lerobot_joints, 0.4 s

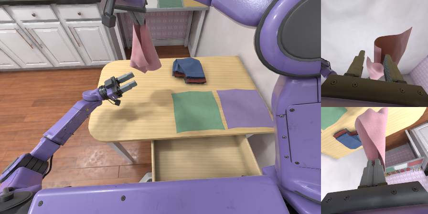R joints 141 -10 55 57 -31 -94 100, 597 40 1218, 55 -17 -82, 31 95 1, 5. L joints 27 43 140 90 148 57 58, 555 103 984, 27 -92 28, 96 28 -1, 46. Torso joints 731. Base. Head -3 58. Camera 119 -3 1432, 53 -3 -85, -5 -100 0
{"right_j1.pos": 140.7, "right_j2.pos": -9.8, "right_j3.pos": 55.4, "right_j4.pos": 56.8, "right_j5.pos": -31.0, "right_j6.pos": -94.5, "right_j7.pos": 100.2, "right_grip.pos": 5, "left_j1.pos": 27.3, "left_j2.pos": 43.0, "left_j3.pos": 140.4, "left_j4.pos": 89.9, "left_j5.pos": 147.7, "left_j6.pos": 57.1, "left_j7.pos": 57.8, "left_grip.pos": 49, "t1.pos": 730.9, "forward.pos": 0.0, "left.pos": 0.0, "turn_left.pos": 0.0, "pan.pos": -3.1, "tilt.pos": 58.0}

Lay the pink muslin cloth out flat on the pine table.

{"right_j1.pos": 141.2, "right_j2.pos": -9.7, "right_j3.pos": 55.6, "right_j4.pos": 57.0, "right_j5.pos": -30.6, "right_j6.pos": -94.9, "right_j7.pos": 100.5, "right_grip.pos": 2, "left_j1.pos": 29.1, "left_j2.pos": 37.5, "left_j3.pos": 140.3, "left_j4.pos": 84.4, "left_j5.pos": 147.7, "left_j6.pos": 61.7, "left_j7.pos": 53.8, "left_grip.pos": 49, "t1.pos": 730.9, "forward.pos": 0.0, "left.pos": 0.0, "turn_left.pos": 0.0, "pan.pos": -3.1, "tilt.pos": 57.9}
